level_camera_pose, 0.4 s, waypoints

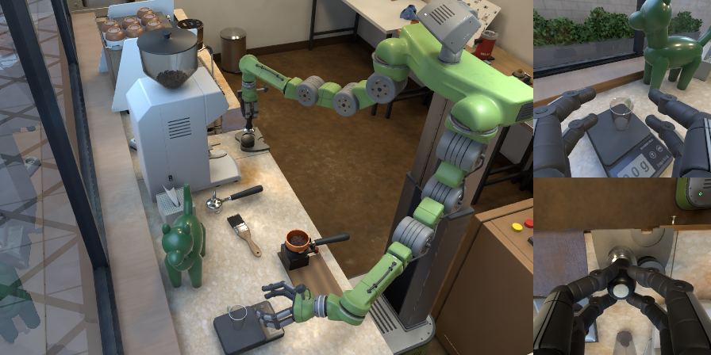R -54 1186 1795, 0 100 0, 35 0 -94, 9, tips 21 -11 144, 18 14 146, -18 12 145, -18 -14 146. L 20 1155 775, -94 26 21, 22 0 98, 62, tips 18 39 146, 18 -39 146, -18 -39 146, -18 39 146. Base. Camera 1321, 1 66 75, 100 -2 0
R486797699500600500535500406009t500500500i500500500m500500500r500500500 L505789444406526521522500598062t500500500i500500500m500500500r500500500 B500500500

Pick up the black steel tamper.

R487791688497600499535500406000t498522487i500461475m500463476r500539475
